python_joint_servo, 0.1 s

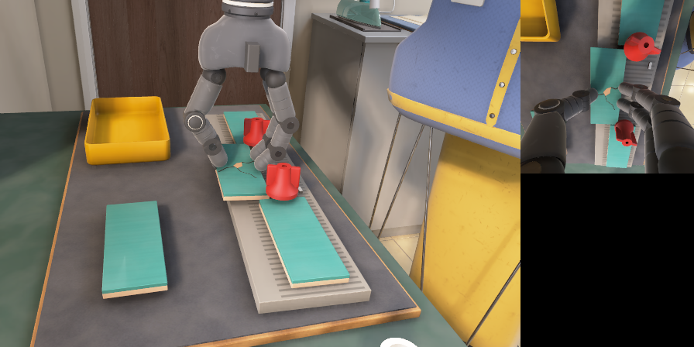R joints 125 25 -124 123 -59 16 31, 625 -77 62, 2 -1 -100, -89 46 -2, 33, tips 0 -28 177, 15 28 178, -15 28 178. Torso joints 591. Camera 967 361 318, -58 -67 -46, -77 63 5
arm.servo_j([2.184, 0.430, -2.161, 2.152, -1.032, 0.280, 0.541])
arm.gripper.move(0.033)
arm.move_thumb(0.000, -0.028, 0.177)
arm.move_index(0.015, 0.028, 0.178)
arm.move_middle(-0.015, 0.028, 0.178)
torso.move(0.591)

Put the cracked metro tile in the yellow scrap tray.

arm.servo_j([2.185, 0.438, -2.172, 2.125, -1.036, 0.288, 0.506])
arm.gripper.move(0.019)
arm.move_thumb(0.000, 0.001, 0.164)
arm.move_index(0.015, 0.005, 0.170)
arm.move_middle(-0.015, 0.005, 0.170)
